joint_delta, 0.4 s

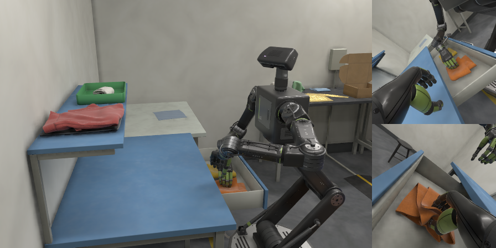R joints 13 31 -54 116 -131 52 153, 283 18 714, 3 20 -98, 17 96 20, 22, tips 16 34 122, 21 69 124, 4 72 124, -12 74 121, -28 76 109. L joints 51 75 -53 110 122 -67 -72, 383 250 916, 10 -18 -98, 5 98 -18, 46, tips 15 -16 124, 21 -78 125, 4 -77 126, -13 -78 121, -28 -80 110. Torso joints 378. Base. Camera 725 1529 1574, -13 -94 -31, -99 15 -1

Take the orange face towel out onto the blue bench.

R494499501490517474479506t499498500i500499500m500499500r500493500l500493500 Lt500500500i500501500m500500500r500501500l500501500 B500500500
